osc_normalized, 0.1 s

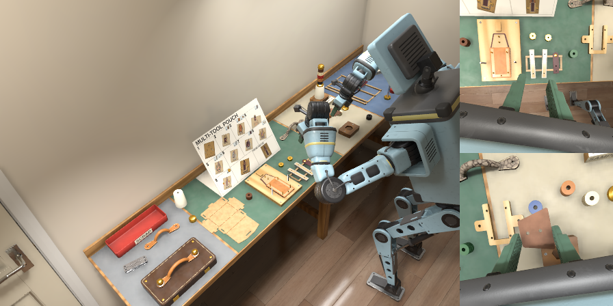R 514 -47 933, 34 0 -94, -2 -100 -1, 48. L 448 350 1073, 34 -11 -93, -33 -95 0, 33. Base. Camera -225 1445 2213, 53 -51 -68, -76 -65 -11

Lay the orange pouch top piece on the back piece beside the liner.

[0.000, 0.000, 0.000, 0.000, 0.000, 0.000, 0.23, 0.000, 0.000, 0.000, 0.000, 0.000, 0.000, 0.40, -0.008, 0.110, -0.011]
